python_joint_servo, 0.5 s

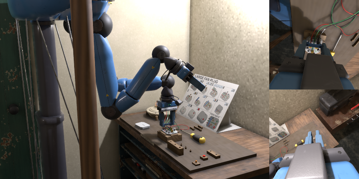R joints 27 1 144 2 -94 -1, 462 -405 348, 70 -32 -64, -42 -91 0, 14. L joints -42 26 73 0 -99 131, 460 -126 98, 0 0 -100, 100 -2 0, 53. Torso joints 832. Base. Camera -318 -1448 638, 40 89 -23, 91 -41 -2
right.servo_j([0.480, 0.012, 2.511, 0.034, -1.649, -0.024])
right.gripper.move(0.014)
left.servo_j([-0.732, 0.456, 1.275, 0.003, -1.735, 2.287])
left.gripper.move(0.053)
torso.move(0.832)
base.move(0.000, 0.000, 0.000)

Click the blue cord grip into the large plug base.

right.servo_j([0.478, 0.012, 2.512, 0.032, -1.650, -0.023])
left.servo_j([-0.731, 0.448, 1.269, -0.001, -1.712, 2.294])
left.gripper.move(0.043)
